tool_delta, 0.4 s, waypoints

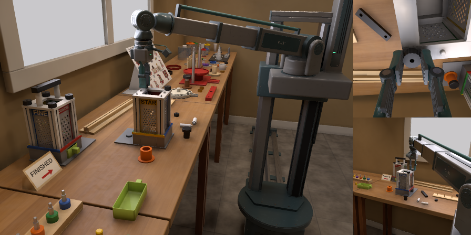R -117 290 1077, 1 100 0, -30 0 -96, 24. Base. Camera 508, 1 37 93, 100 -2 0

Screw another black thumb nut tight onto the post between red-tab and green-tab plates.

R500500500500500601497
